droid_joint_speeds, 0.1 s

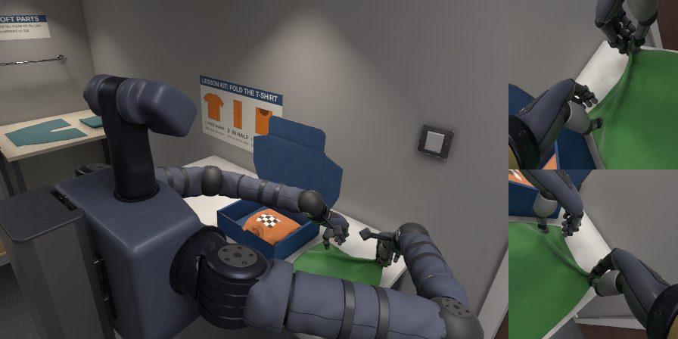R joints 78 60 -89 89 90 -39 -5, 613 -282 873, 5 9 -99, 85 53 9, 0, tips 16 47 121, 17 58 126, 4 53 124, -12 50 122, -28 53 109. L joints 74 -3 -85 71 35 -71 58, 611 -132 862, 11 9 -99, -94 34 -7, 30, tips 15 -24 124, 21 -69 125, 4 -70 125, -13 -70 121, -28 -72 110. Torso joints 647. Base. Camera -213 -516 1549, 67 59 -44, 67 -75 1

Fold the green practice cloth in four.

[-0.02, 0.02, 0.03, 0.02, 0.07, 0.03, -0.08, 1.00, 0.000, 0.000, 0.000, 0.000, 0.000, 0.000, 0.000, 0.000, 0.000, 0.000, 0.000, 0.000, 0.000, 0.000, 0.000, 0.00, 0.02, 0.02, 0.03, 0.05, -0.01, -0.05, 0.63, 0.000, 0.012, 0.000, 0.000, 0.000, 0.000, 0.000, 0.000, 0.000, 0.000, 0.000, 0.000, 0.000, 0.000, 0.000, 0.000, 0.000, 0.000, 0.00]
